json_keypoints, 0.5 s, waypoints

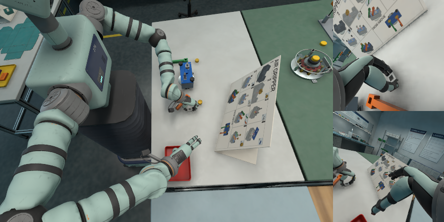R 387 -307 1086, 14 50 -85, 88 32 34, 81, tips 13 -10 103, 18 89 104, 3 90 105. L 433 -50 875, -1 0 -100, -100 2 1, 27, tips 13 -19 104, 17 -58 105, 3 -58 105. Base. Camera 381 -484 1714, -8 46 -88, 99 -4 -12
{"right": {"points": [370.0, -367.9, 1188.3, 342.8, -323.7, 1069.0, 431.6, -291.1, 1103.2], "thumb": [12.6, -10.3, 103.3], "index": [17.8, 89.0, 104.3], "middle": [3.4, 89.6, 105.3]}, "left": {"points": [433.4, -49.9, 995.1, 409.3, -49.5, 875.3, 456.1, -50.5, 875.0], "thumb": [12.6, -18.9, 104.4], "index": [17.4, -58.1, 105.3], "middle": [3.4, -58.4, 105.2]}, "base": [0.0, 0.0, 0.000]}

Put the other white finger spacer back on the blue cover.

{"right": {"points": [370.0, -367.9, 1188.4, 342.8, -323.7, 1069.0, 431.6, -291.1, 1103.3]}, "left": {"points": [433.5, -50.1, 992.6, 420.7, -50.0, 872.7, 445.0, -50.5, 872.5], "thumb": [12.8, -22.6, 104.6], "index": [17.4, -53.3, 105.4], "middle": [3.4, -53.1, 105.4]}}
